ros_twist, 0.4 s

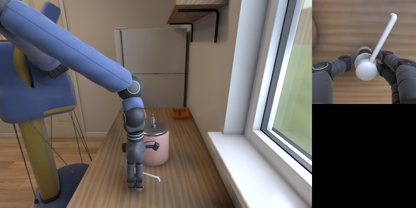R 264 -937 49, -1 0 -100, -54 -84 0, 31, tips 0 -27 176, 15 26 178, -15 27 178. Base. Camera 55 -1435 548, 48 81 -34, 86 -52 -1

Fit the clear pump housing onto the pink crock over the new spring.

twist: {linear: {x: 0.005, y: 0.004, z: 0.106}, angular: {x: 0.00, y: 0.00, z: 0.01}}
gripper: {position: 0.016}
thumb: {thumb_x: 0.000, thumb_y: 0.000, thumb_z: 0.000}
index: {index_x: 0.000, index_y: 0.000, index_z: 0.000}
middle: {middle_x: 0.000, middle_y: 0.000, middle_z: 0.000}
cmd_vel: {linear: {x: 0.000, y: 0.000}, angular: {z: 0.000}}
